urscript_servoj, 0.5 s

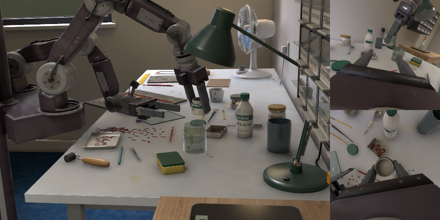R joints 44 29 93 16 47 -51, 427 -468 123, 30 -1 -95, -5 -100 -1, 56. L joints -44 68 96 148 76 9, 402 -330 85, 26 -97 0, -97 -26 0, 80. Torso joints 513. Camera -511 -1544 501, 57 78 -26, 80 -60 -4
servoj([0.7683, 0.5000, 1.6171, 0.2848, 0.8122, -0.8906]) # right
rq_move(124) # right
servoj([-0.7655, 1.1856, 1.6704, 2.5787, 1.3323, 0.1498]) # left
rq_move(69) # left
set_torso([0.513])

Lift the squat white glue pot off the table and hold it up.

servoj([0.6911, 0.4469, 1.8474, 0.3977, 0.6969, -1.2376]) # right
rq_move(147) # right
servoj([-0.7662, 1.1854, 1.6706, 2.5800, 1.3316, 0.1488]) # left
